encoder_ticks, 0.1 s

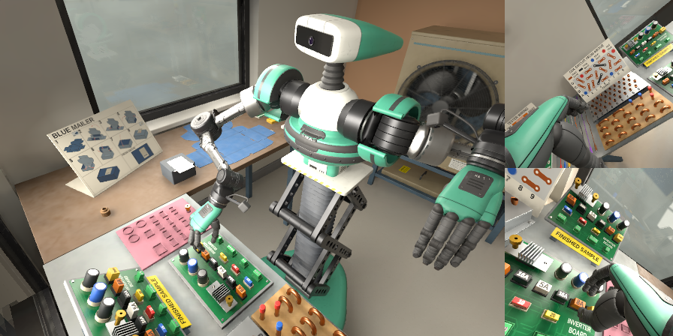R joints 58 39 -77 113 25 -83 80, 469 -78 84, 0 1 -100, 99 -12 0, 27, tips 15 26 124, 24 67 125, 7 68 126, -10 40 65, -21 39 59. L joints 112 116 -70 130 99 -87 16, 297 420 394, 0 -1 -100, -100 0 0, 96, tips 15 12 123, 21 -106 124, 4 -106 125, -13 -107 122, -28 -104 102. Torso joints 311. Base. Camera 775 449 783, -56 -60 -57, -73 69 0
2708,2496,1168,3339,2328,1106,2958,27,15,26,124,24,67,125,7,68,126,-10,40,65,-21,39,59,3319,3366,1256,3528,3170,1054,2228,96,15,12,123,21,-106,124,4,-106,125,-13,-107,122,-28,-104,102,311,0,0,2048

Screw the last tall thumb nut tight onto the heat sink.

2687,2633,1179,3419,2350,1172,2920,27,14,27,124,25,68,125,6,68,125,-10,40,65,-21,39,59,3319,3367,1255,3529,3169,1055,2228,96,15,12,123,21,-106,124,4,-106,125,-13,-107,122,-28,-104,102,312,0,0,2048
